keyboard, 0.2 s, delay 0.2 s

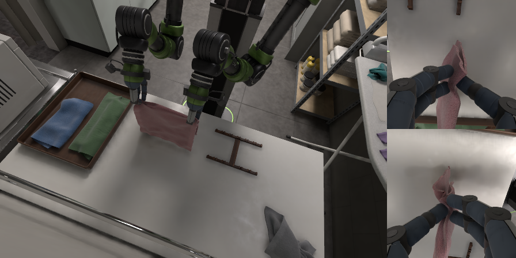R -138 533 409, -1 100 -3, 11 3 99, 0, tips 0 -13 144, 12 3 146, -12 4 146. L 49 534 342, -1 100 -3, -32 -3 -95, 3, tips 0 13 144, 12 -6 147, -12 -7 146. Base. Camera 1628, 8 87 48, 100 -9 0

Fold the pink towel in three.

L> x3
